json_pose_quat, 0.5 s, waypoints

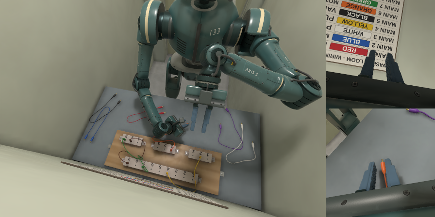R 355 15 48, -54 52 -67, 69 72 0, 20. L 511 58 450, 82 0 -57, 0 100 1, 22. Base. Camera 676 18 906, -41 -16 -90, -24 97 -6
{"right": {"position": [0.355, 0.015, 0.048], "rotation": [0.379, -0.341, -0.847, -0.153], "gripper": 0.020}, "left": {"position": [0.511, 0.058, 0.450], "rotation": [0.466, 0.003, 0.885, 0.004], "gripper": 0.022}, "base": [0.000, 0.000, 0.000]}

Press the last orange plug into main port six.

{"right": {"position": [0.355, 0.016, 0.017], "rotation": [0.378, -0.341, -0.847, -0.153], "gripper": 0.019}}
